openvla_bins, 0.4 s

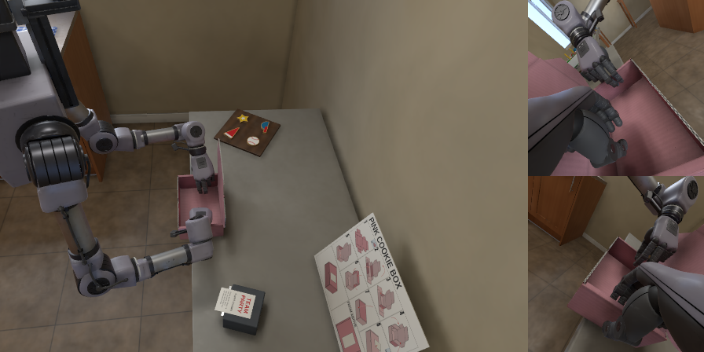R -243 191 1378, -9 59 80, -11 -81 58, 31, tips 15 23 124, 23 70 125, 5 70 126, -11 40 66, -27 37 60. L -243 41 1479, 1 65 76, -28 -73 63, 21, tips 16 -31 123, 22 -68 125, 5 -67 124, -11 -40 64, -27 -37 58. Base. Camera 1252, 8 -64 -76

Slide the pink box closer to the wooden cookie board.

128 128 128 128 128 128 84 128 128 128 128 128 128 128 128 128 128 128 128 128 128 128 109 92 143 118 129 148 83 128 128 128 128 129 128 128 128 128 128 128 128 128 128 128 128 128 128
